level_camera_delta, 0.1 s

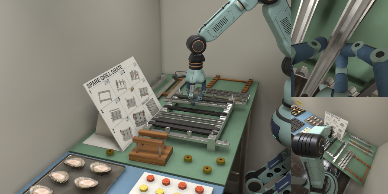R 197 562 1320, -1 100 -4, 42 4 91, 13, tips 0 -27 147, 9 6 144, -3 6 146. Base. Camera 664, -2 38 93, 100 4 0

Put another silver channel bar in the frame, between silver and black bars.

R489515483499500501487t500514494i491494494m510487491 B500500500
